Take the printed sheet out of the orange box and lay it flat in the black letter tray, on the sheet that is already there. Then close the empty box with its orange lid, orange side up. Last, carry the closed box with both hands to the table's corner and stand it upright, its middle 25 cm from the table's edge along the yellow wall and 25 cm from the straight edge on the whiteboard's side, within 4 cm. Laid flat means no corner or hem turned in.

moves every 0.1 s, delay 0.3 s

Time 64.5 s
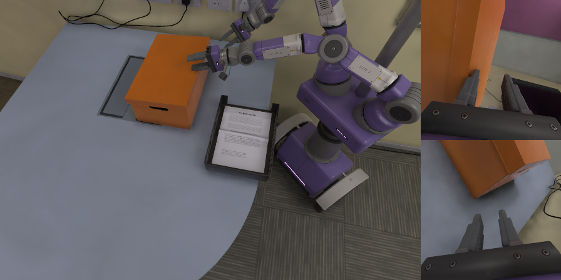C559 R512726521423564494442434548030e591624505 L476701465405528510472404503041e604670446

L505491491
L510491482
L515495474
L517498472500500500505
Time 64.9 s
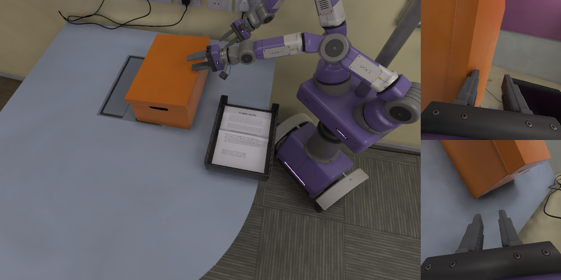C559 R512726521423564494442434548030e591625505 L477700464405529510471404503042e605668446

L514503472500501499500
L508508473500502497518
L500514474499504494500
L493520476498505492530
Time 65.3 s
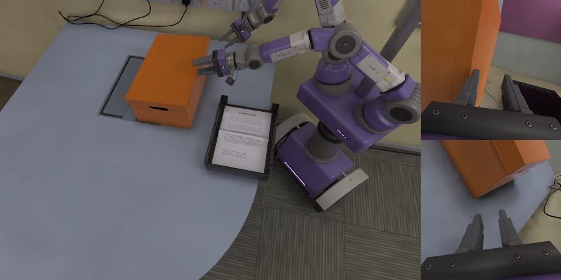C559 R512726522423563494442434548030e591624505 L483698452405530510471404503042e607651435

L489522476499505491500
L489522477499505491508
L489519481499504493500
L488516487499503495500
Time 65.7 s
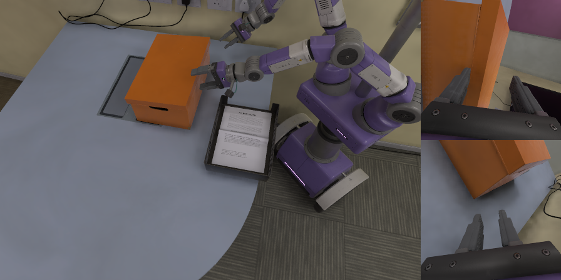C559 R512726521423564494442434548030e591624505 L482704443409538514463407507073e603650424

L488513495500502497500
L488510500
L490509502
L493509503
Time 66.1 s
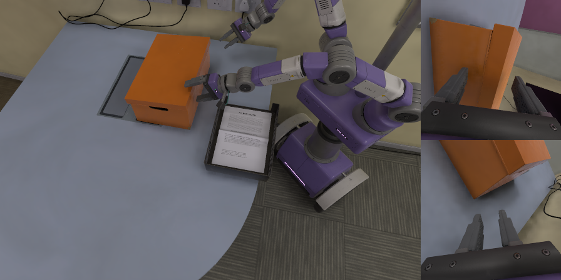C559 R512726521423564494442434548030e591624505 L477712436413547518455412510080e597656412

L496509501
L498508500500500502500
L500505500501500504500
L501504500501500505500
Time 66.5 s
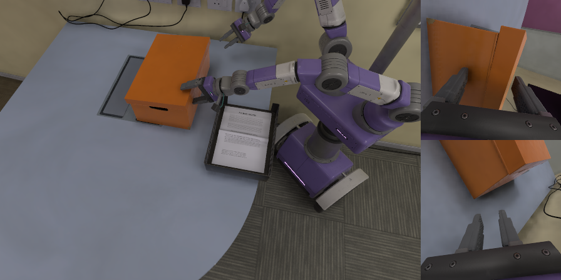C559 R512726521423564494442434548030e591624505 L473717437414547519454412510080e593664412

L501504499501500505500
L501503499501500506500
L501500500501500506500
L502500500501500506500
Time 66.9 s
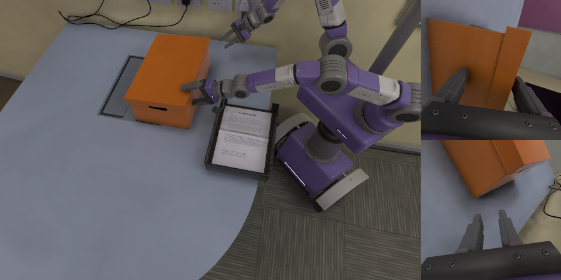C559 R512726522423563494442434548030e591624505 L473718436411541520460409509080e593665410

L501500500501500506500
L501501500501500505500
hold
L500500500
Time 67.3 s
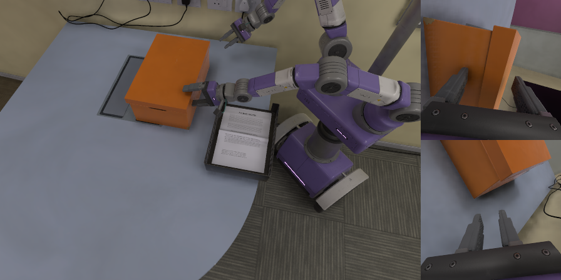C559 R512726521423564494442434548030e591624505 L474718436408532520468405507080e593665409

hold
hold
R494500501 L505500497
R487501502 L511499493e504489490
R475502503500500501500 L520498488e508480484
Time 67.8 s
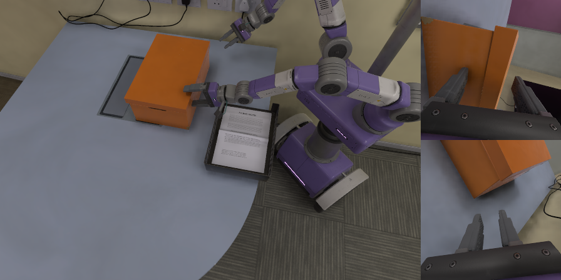C559 R512726521423564494442434548030e591624505 L474718436407530520470405507080e593665408

R466502505 L525499485501499500496
R460502507499500502500e471515495 L520499482501496499500
R459503508e471517495 L511502479501493498487
R458503507500500502500 L500503476502489497500
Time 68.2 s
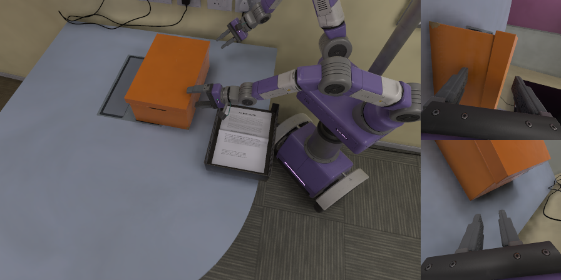C559 R507726522423563494442434548030e587626505 L479718433407530520471405507080e595660405

R458503508 L492505473503485496478
R458503508500500502500 L488504473503483495500
R459503508 L487505473503483495494
R461503508500500501500 L486505475503484496500
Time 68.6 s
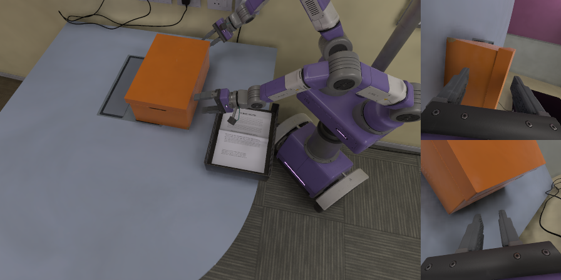C559 R487728526421561493444433548030e573636503 L483719423406533509467406500061e597655406

R463503507500500501500 L485507479503487496500
R465504506 L481510486501491498500
R467505506 L478513490500495499500
R470505506 L477514495500498500500
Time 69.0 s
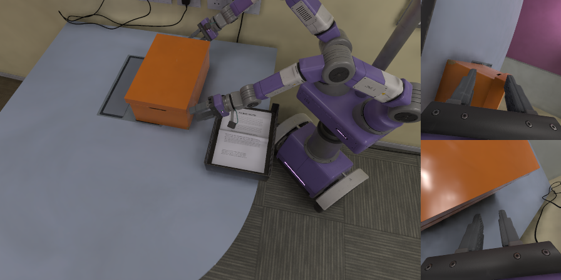C559 R470729529420560492444432548030e563646503 L478721412409539489462408487052e596662419

R473505505 L476513497
R473505505 L479510498
R472506505500500501500 L485510501
R476505504 L493508501500500500500
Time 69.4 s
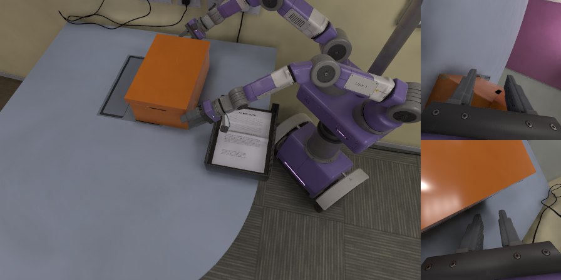C559 R458731531420560492444432548030e558654503 L469725408410541483462409484052e592676424

R483503504 L498505502
R491501502
hold
R499500500
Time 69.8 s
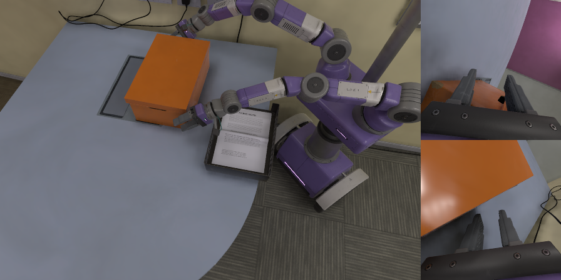C559 R446734533420560492445432548030e551668503 L463730408410541484461409484052e590694422

hold
hold
R500500498 L500500501
R499499496 L501499504
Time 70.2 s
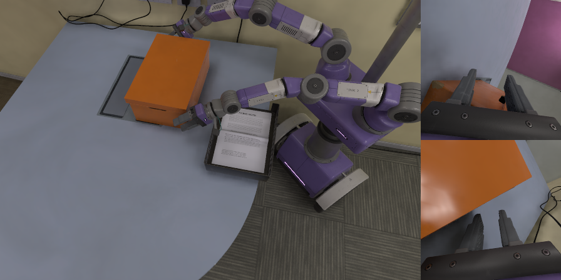C559 R444734534420559492445432548030e550669503 L463730408410541484462409484052e590695421

R499499494 L502500506
R499500493 L502500507
R498500492 L502500507
R498500492 L501500507
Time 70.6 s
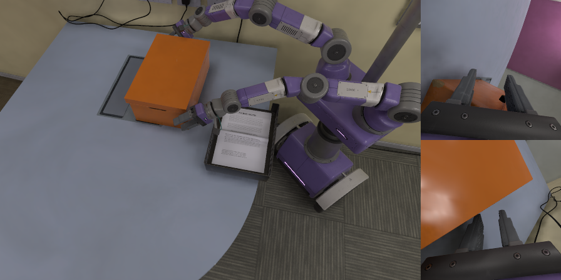C559 R444734532420559492445432548030e550669502 L463730410410541484462409484052e590694423

R499501494 L501500507
R499500493500500500500 L501500507
R498498492 L501497507
R498495492 L500494505
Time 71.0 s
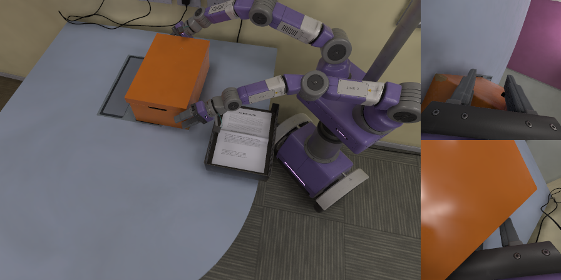C559 R443734530420559493445431548030e550668501 L464730412410541483462409484052e591694425

R499488490 L499486503
R501481489 L499480501
R510481493498502500500 L499481501501504501500
R522487498498505500500 L499487505501507501500
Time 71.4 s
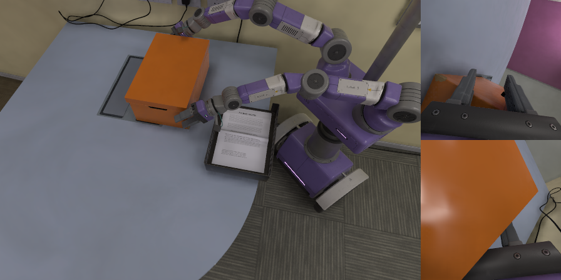C559 R443733530420559494446431548030e550667500 L464729412410541483461409484052e591693425

R533492502498507500500 L499492508500509500500
R540496504498509500500e523463502 L499495510500510500500
R542498504498510499500e522466498 L499497512500511501500
R543499503499509499500 L499497513500512501500
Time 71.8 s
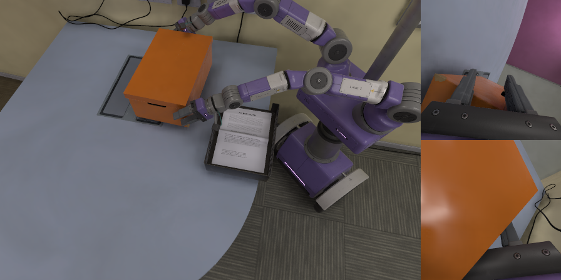C559 R449726530419559499449431551030e554658499 L464723411410541489460409486052e590686423

R543498502499509499500 L499495515500512500500
R543499501498510500500 L499495515500512500500
R542499501498510500500 L500496516501511501500
R542499500498509499500 L500497517501511501500
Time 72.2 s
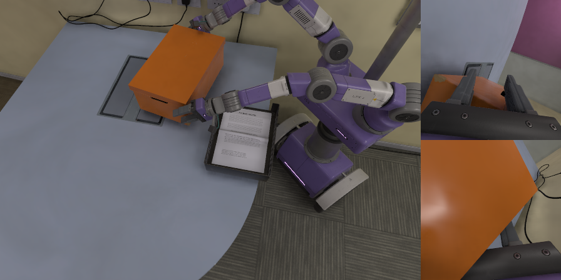C559 R467726534421560511457432559030e563644499 L463723414409541503459409493052e589679413

R543499501498509499500 L501498520500511500500
R543500502498509499500 L503499522500511500497
R543501502497509499500 L505500523501511500500
R542502502497509499500e514487489 L506500524501511501500
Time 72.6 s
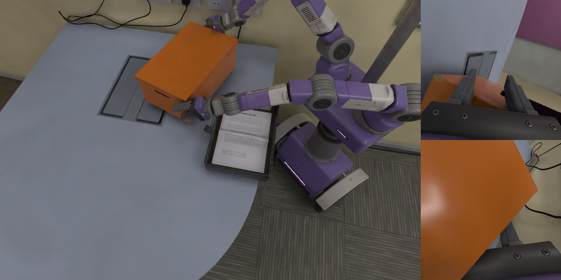C559 R486726536424561523466433566030e570635493 L463722419410541517458409499052e589679405

R543502503497509498500e510490484 L507501527501511501500
R543503503497509498500e508492482 L509502527501511500500
R543503504496509498500e506494483 L511503529500510500500
R543504505496508498500e503496483 L512503531500510500500e500500494
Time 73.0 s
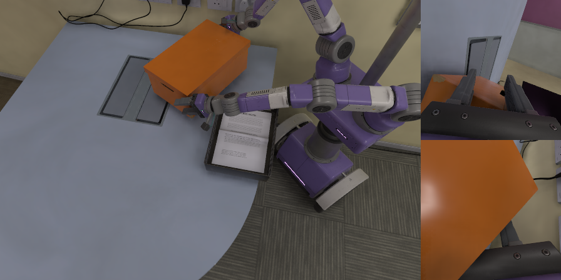C559 R507726540430563534476435572029e577628488 L466722428414541532459409506049e588681401

R543504505496508498500e503496487 L512503532501510500500
R542504504496509498500e507494495 L513504532501510501500
R538505503496508498500e509494502 L513505530500509501500
R532506502496506499500 L512506527500508500500
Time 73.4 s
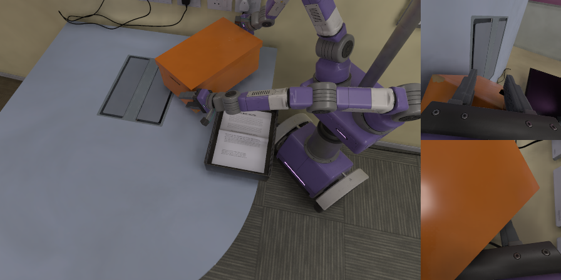C559 R524728543437567539483438577029e578626482 L469723437419541542460409511049e588681399

R519509500497504500500 L508509520501506500500e498510498
R506512498 L504512512e499513497
R499512497 L502513507e500511498
R498509497 L502511506e499508500
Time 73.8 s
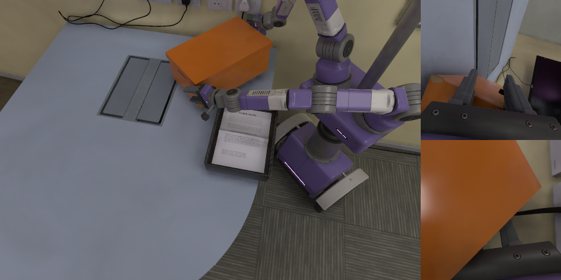C559 R540730545443570544490442581029e580625482 L474725446424541551461409516049e588681398

R498505497 L503507506e500504500
R498503496 L502503505e500501501
Le500500502
hold
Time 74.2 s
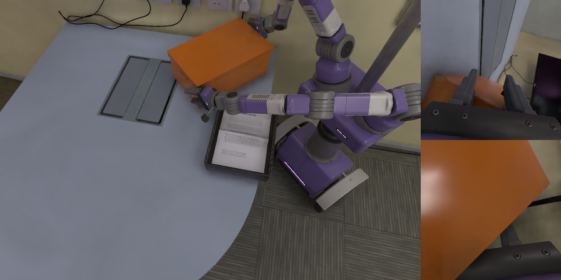C559 R541734546443569544491442581029e575628483 L474730447425540552462409516049e588686397

hold
R499501500499499499500 L498502502500500499500
R501501503499498499500 L495502499500499499500
R503500507 L491501495
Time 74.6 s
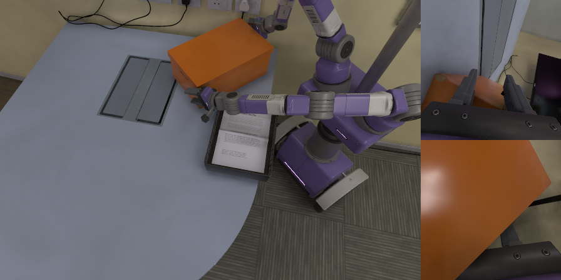C559 R541735545443570544491442581029e576628483 L474730447425540552462409516049e588686397

R505499508500499500500 L490498491500498500500
R508496502497499498500 L498492486
R512493496494500495500 L506486483
R514489490493500494500e535480503 L513479478500499501500e507470462
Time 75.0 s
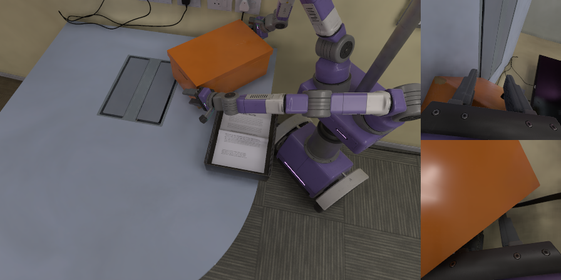C559 R542735547443570542489443581030e577628486 L471730446425541551461409515049e587689400

R515488487493501494500e530483492 L516477478e510470460
R514484487494501494500e525486481 L516474477e512471465
R513481489495502494500e521489475 L516475479e513474472
R510483492496501496500e514493477 L512480483e511481479
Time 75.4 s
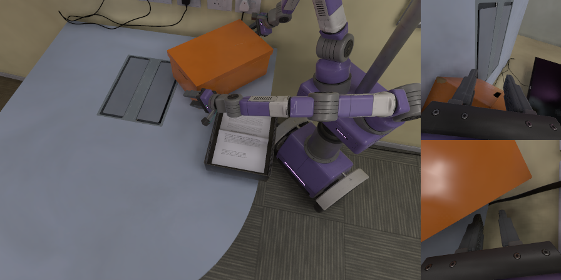C559 R547731545447577536485451586030e587622489 L474724438423540550461409514049e589682392

R506488495498501497500e508496483 L507487489
R503495498 L503495495
L501498499
hold
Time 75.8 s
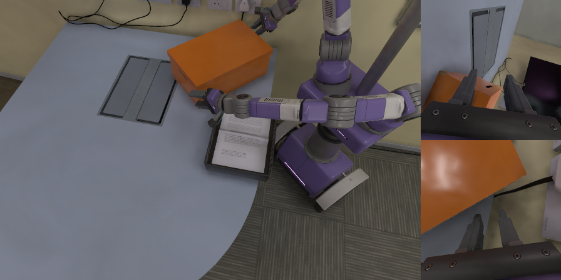C559 R552724540454583531484458589030e596617478 L480714429423540550461409514049e594671378

hold
L500500500
R500495500e500496500 L500496500e500496500
R500488500e500488500 L500488500e500489500
R500480499e500481499 L500480500e500481500
R500475500e501478497 L500475500e500476500
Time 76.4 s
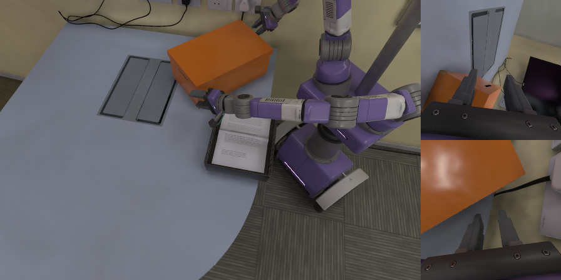C559 R552723540454583531484458589030e597617477 L481713429423540550461409515049e595670378

R500472500e501478494 L500473500e501475501
R500476500e500479497 L500476500e500477501
R500479500e500479500 L500479500e500478500
R500480500e500479501 L500480500e500479500
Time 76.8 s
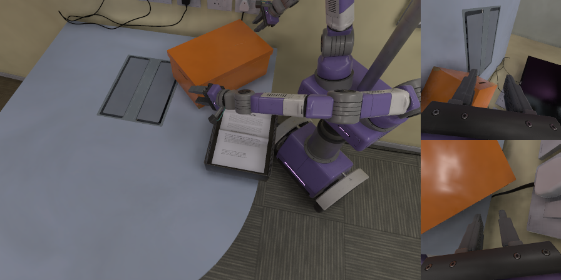C559 R552714540454583531484458589030e597607475 L480704429423540550461409515049e595660378

R500479500e500479500 L500479500e500479500
R500480500e500479501 L500480500e500479500
R500482500e499479504 L500483500e499481499
R500488500e499482507 L500489500e499487499
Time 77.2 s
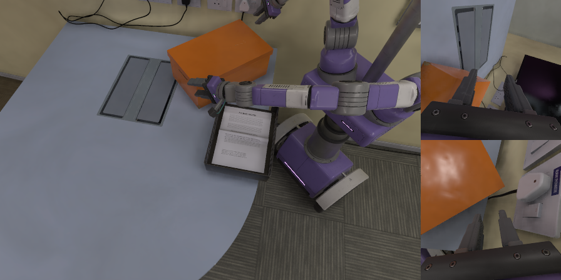C559 R552706540454583531484458589030e597601475 L480696429423541550461409515049e595653378

Re499491505
R500500500
L500500500
hold
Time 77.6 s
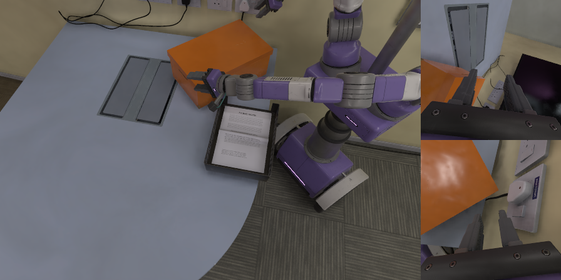C559 R552698540454583531484458589030e597591477 L481688429423541550461409515049e594645378

hold
hold
hold
hold
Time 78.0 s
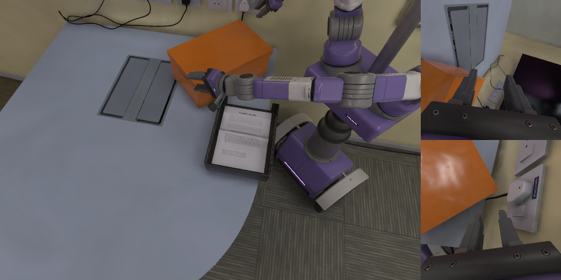C559 R552698540454583531484458589030e596592477 L481688429423541550461409515049e595645378

hold
hold
hold
hold
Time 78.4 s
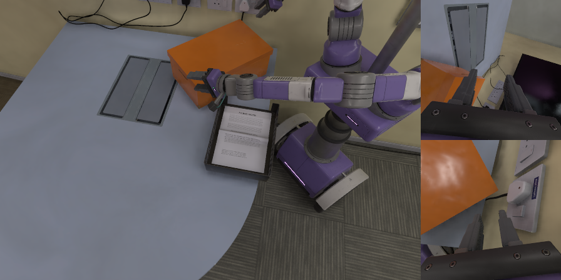C559 R552698540454583531484458589030e596592477 L481688429423541550461409515049e595645378

hold
hold
hold
hold
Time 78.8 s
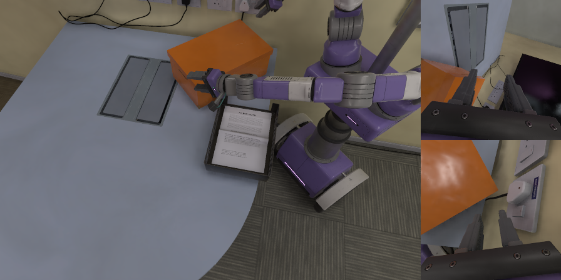C559 R552698540454583531484458589030e596592477 L481688429423540550461409515049e595645378

done
